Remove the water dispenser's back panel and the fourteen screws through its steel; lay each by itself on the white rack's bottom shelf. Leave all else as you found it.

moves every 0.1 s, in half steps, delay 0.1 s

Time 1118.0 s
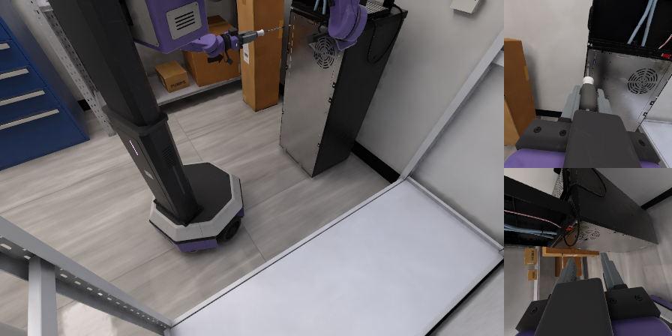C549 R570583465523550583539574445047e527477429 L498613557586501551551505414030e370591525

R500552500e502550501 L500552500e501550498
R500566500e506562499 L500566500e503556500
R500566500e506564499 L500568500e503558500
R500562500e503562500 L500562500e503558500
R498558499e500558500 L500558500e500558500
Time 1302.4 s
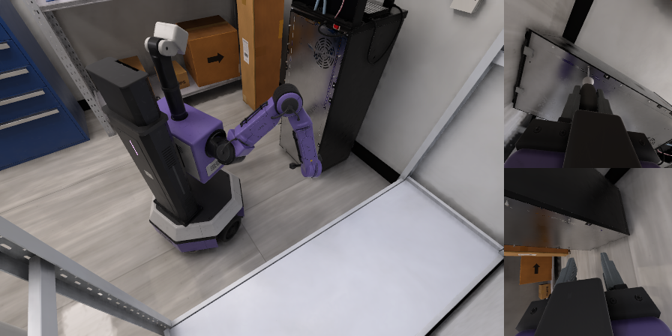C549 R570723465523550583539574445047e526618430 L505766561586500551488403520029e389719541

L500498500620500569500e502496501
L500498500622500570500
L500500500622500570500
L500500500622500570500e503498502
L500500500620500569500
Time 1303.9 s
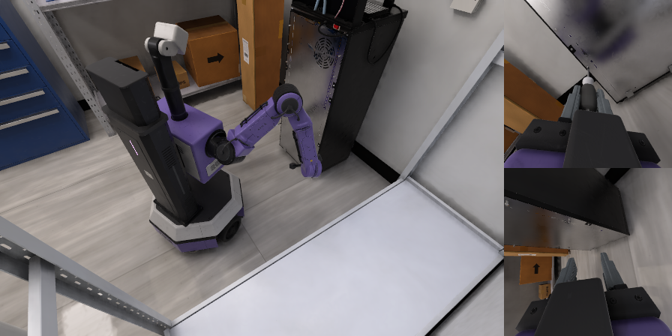C549 R570723465523550583539574445047e526618430 L505766561586500551532578446029e391717542

L503498502
hold
hold
hold
L505498504460500476500
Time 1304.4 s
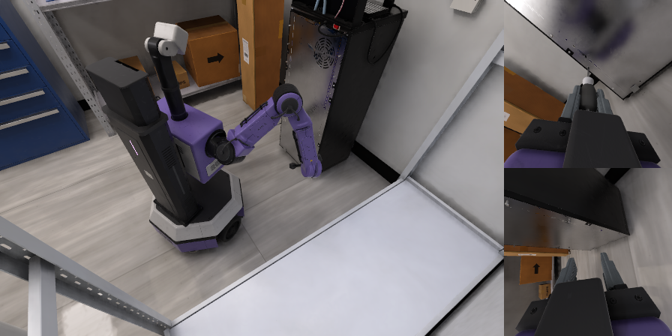C549 R570723465523550583539574445047e526618430 L505767561586500551526587457029e391717542

L508498503421500453500e502504494
L508498503387500434500e500506493
L508496503373500426500e497506493
L506496505370500424500e498504496
L506496505368500423500e500504497
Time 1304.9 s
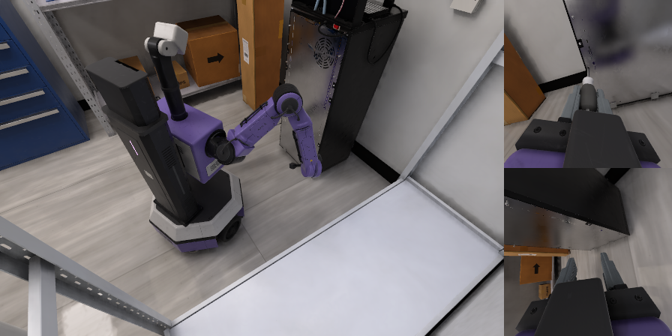C549 R570723465523550583539574445047e526618430 L505767561586500551548538420029e390718541

L506496505368500423500e500502497
L506498505367500421500e501502496
L506498505367500421500e501502496
L506498505367500421500e501502496
L506496505367500421500e501502496
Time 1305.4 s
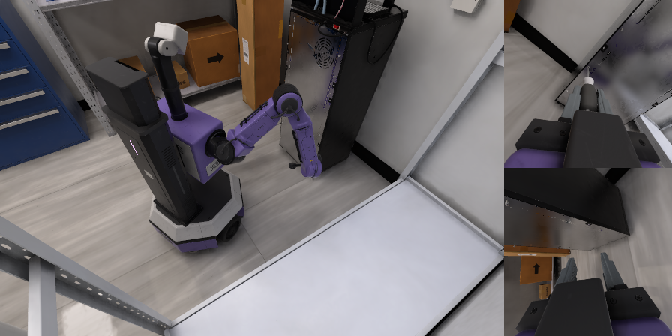C549 R570723465523550583539574445047e526618430 L505767561586500551541440431029e390719541

L506498505367500421500e501502496
L506498505367500421500e502502497
L506498505368500423500e502502497
L506496505368500423500e501502498
L506496505368500423500e501502498
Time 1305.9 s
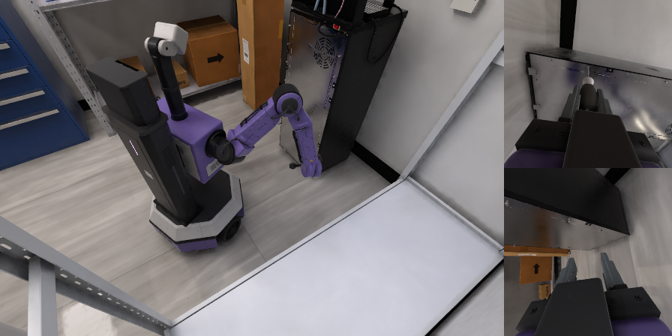C549 R570723465523550583539574445047e526618430 L505767561586500551495400508029e389719540

L506496505367500421500e502502497
L506498505367500421500e502502497
L506498505367500421500e502502497
L506498505367500421500e502502497
L506498505367500421500e504502495
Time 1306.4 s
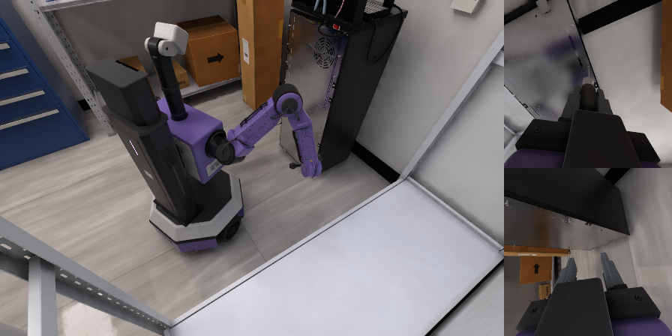C549 R570723465523550583539574445047e526618430 L505767561586500551454457578029e388720540

L506498505368500423500e502500497
L506498505368500423500e502500497
L505496504375500427500e501500498
L502496501413500450500
L497498500460500476500
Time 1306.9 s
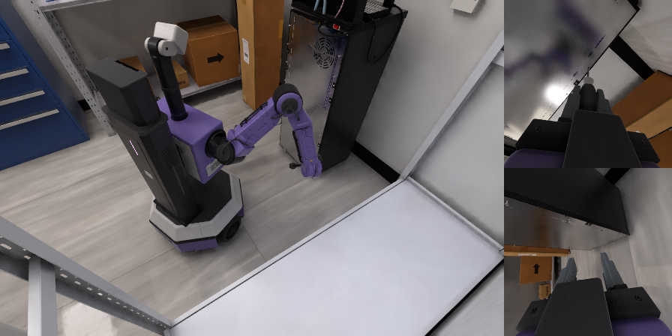C549 R570723465523550583539574445047e526618430 L505766561586500551457553573029e388721539

L496498499502500501500
L497498500530500517500
L498498499561500534500e497500500
L500500500587500550500
L500500500606500562500
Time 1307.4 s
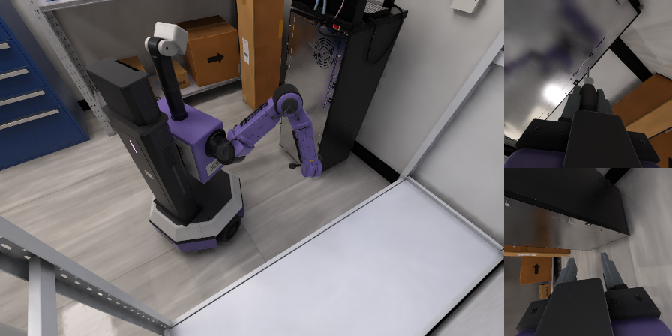C549 R570723465523550583539574445047e526618430 L505766561586500551454543578029e388720540

L500498500615500566500e500498500
L500498500620500569500
L500498500620500569500
L500498500622500570500e502500501
L500498500620500569500
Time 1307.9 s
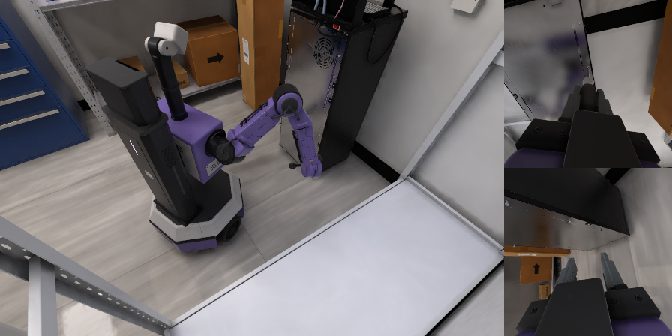C549 R570723465523550583539574445047e527618430 L505766561586500551455455577029e388720540

L500500500620500569500
L500500500620500569500e502498501
L500500500622500570500
L500498500622500570500e500500500
L500498500622500570500
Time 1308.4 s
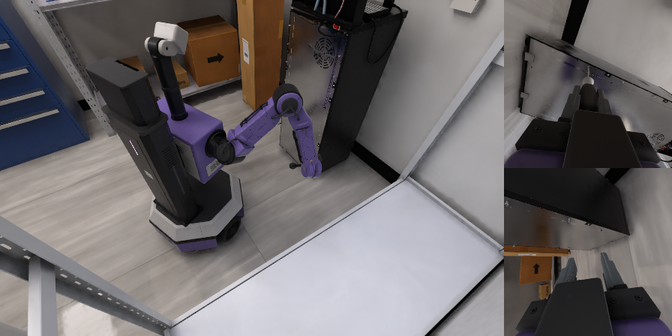C549 R570723465523550583539574445047e526618430 L505766561586500551493401512029e388719540

L502498501620500569500
L502498501620500569500e503498502
L500498500620500569500
L500498500622500570500
L500498500622500570500e502498501
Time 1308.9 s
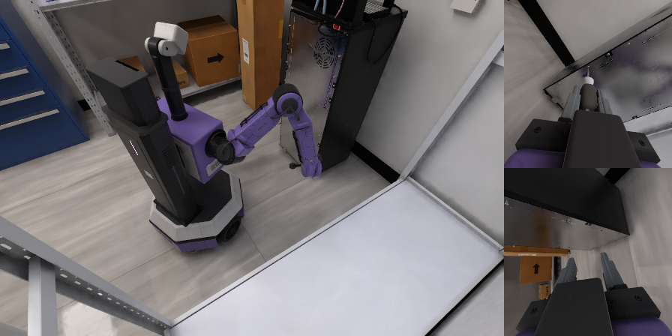C549 R570723465523550583539574445047e526618430 L505766561586501551537431438029e389719541

L500500500620500569500
L500500500620500569500
L500500500620500569500e504498501
L500498500622500570500
L500498500622500570500e502498501
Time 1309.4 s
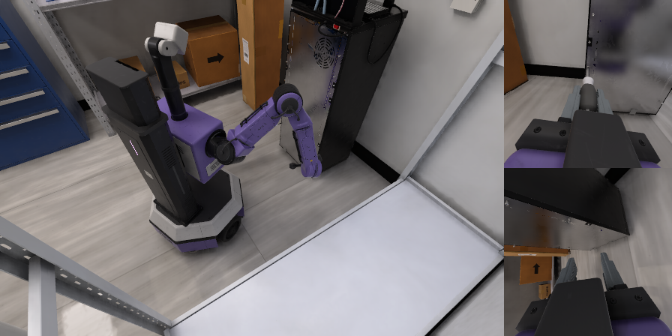C549 R570723465523550583539574445047e526618430 L505766561586500551550520416029e389718542

L502498501617500567500
L503498502596500555500
L506498505570500540500
L505500504541500522500
hold
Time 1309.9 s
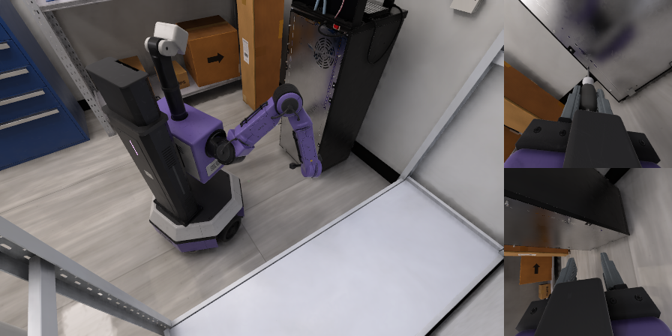C549 R570723465523550583539574445047e526618430 L505766561586500551528583452029e390717542

hold
hold
hold
L506498502460500476500e499506494
L508498503421500453500
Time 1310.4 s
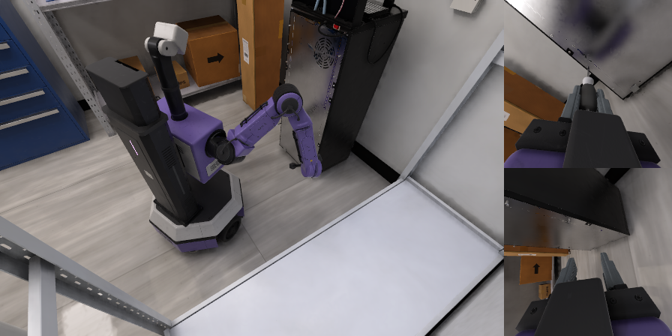C549 R570723465523550583539574445047e526618430 L505767561586500551526586456029e391717542

L508498503387500434500
L506496505375500427500e498504496
L506496505370500424500e496504495
L506496505368500423500e496506495
L506498505367500421500e499504494
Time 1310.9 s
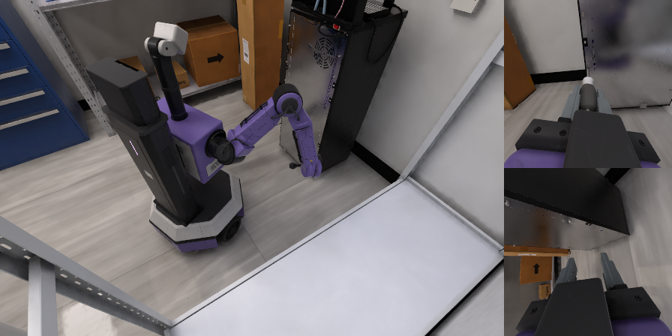C549 R570723465523550583539574445047e526618430 L505767561586500551550518416029e390718541

L506498505367500421500e501504496
L506498505367500421500e501502496
L506496505368500423500e502502497
L506498505368500423500e502502497
L506498505368500423500e502502497
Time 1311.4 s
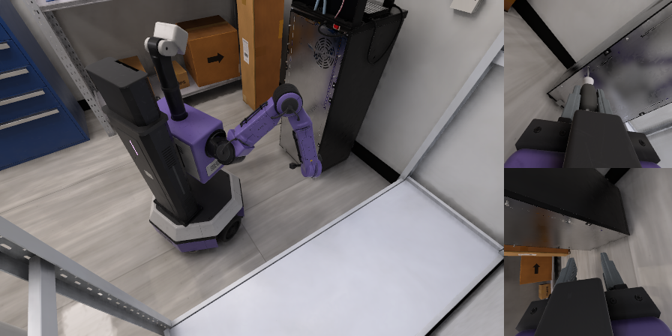C549 R570723465523550583539574445047e526618430 L505766561586500551534425443029e389719541

L506498505367500421500e502502497
L506496505367500421500e502502497
L506496505367500421500e501502498
L506498505368500423500e502502497
L506498505368500423500e502502497
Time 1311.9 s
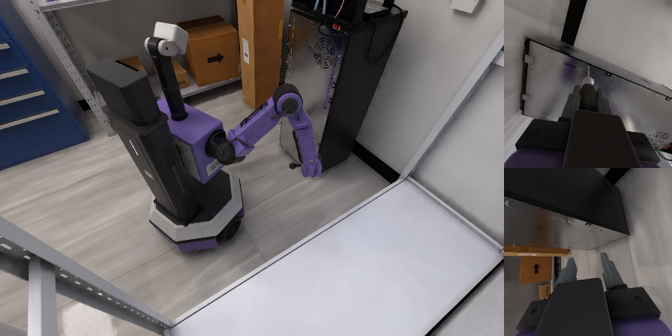C549 R570723465523550583539574445047e526618430 L505766561586500551485405526029e388720540

L505498506367500421500e502502497
L506498505367500421500e502502497
L506498505367500421500e502502497
L506498505368500423500e502502497
L506498505368500423500e502500497
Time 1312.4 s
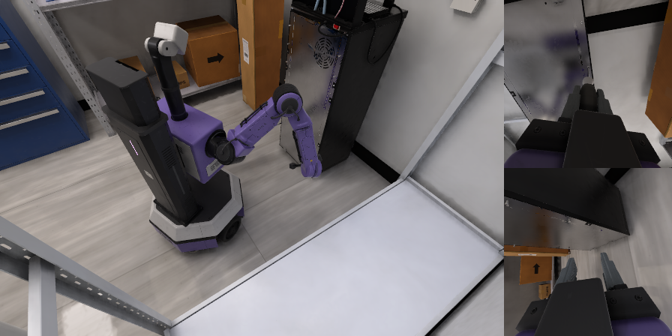C549 R570723465523550583539574445047e526618430 L505767561586500551450477584029e388720540

L506498505368500423500e502500497
L505498504375500427500e501500498
L502498501413500450500
L497498500460500476500
L496498499502500501500
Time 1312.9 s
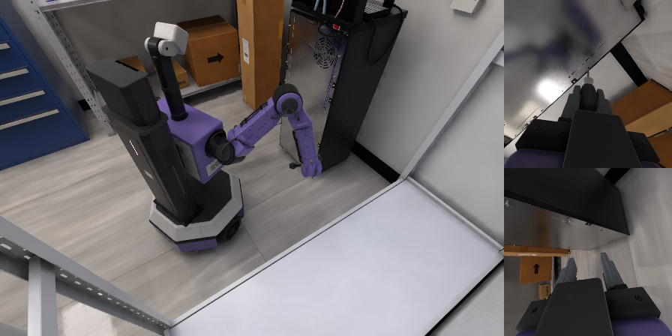C549 R570723465523550583539574445047e526618430 L505766561586500551459561568029e388721539

L497498500530500517500
L498498499561500534500
L500500500587500550500e500500500
L500498500606500562500
L500498500615500566500e498500499
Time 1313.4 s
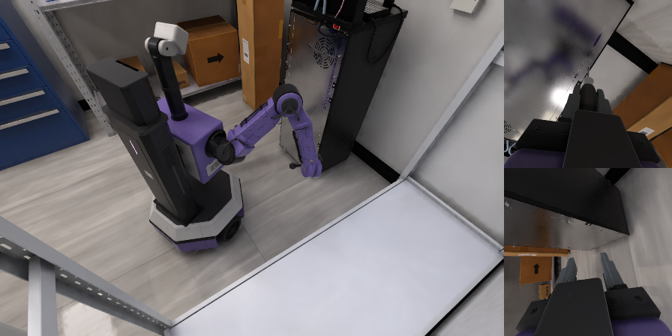C549 R570723465523550583539574445047e526618430 L505766561586500551451528583029e388720540

L500498500620500569500
L500498500620500569500
L500498500622500570500e502498501
L500500500620500569500
L500500500621500568500e501502498
